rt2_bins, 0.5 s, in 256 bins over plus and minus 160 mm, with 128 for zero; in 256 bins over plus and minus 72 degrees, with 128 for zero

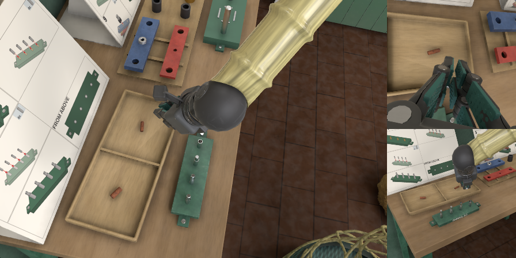R 771 42 72, 53 -18 -83, -9 -98 16, 7. Camera 555 418 755, 19 -47 -86, -86 -50 9

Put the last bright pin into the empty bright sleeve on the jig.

0 97 135 137 127 203 144 255
